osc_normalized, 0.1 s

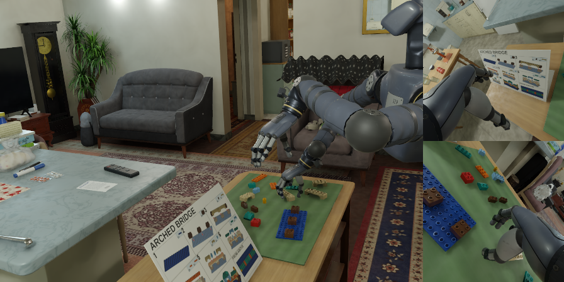R 420 -295 64, 4 0 -100, 100 6 4, 53, tips 15 13 124, 23 81 125, 6 80 125, -10 41 65, -21 39 58. L 532 162 395, 0 0 -100, -91 -42 0, 96, tips 15 12 123, 21 -106 124, 4 -106 125, -13 -107 122, -28 -104 102. Base. Camera 628 1285 792, 7 -96 -29, -100 -5 -6

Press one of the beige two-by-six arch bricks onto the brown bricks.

[0.014, -0.141, -0.005, 0.003, 0.006, 0.156, -0.09, 0.000, 0.000, 0.000, 0.000, 0.000, 0.000, 0.000, 0.000, 0.000, 0.000, 0.000, 0.007, 0.000, 0.000, 0.000, 0.000, 0.000, 0.000, 0.000, 0.000, 0.000, -1.00, 0.000, 0.000, 0.000, 0.000, 0.000, 0.000, 0.000, 0.000, 0.000, 0.000, 0.000, 0.000, 0.000, 0.000, 0.000, 0.000, 0.000, 0.000]
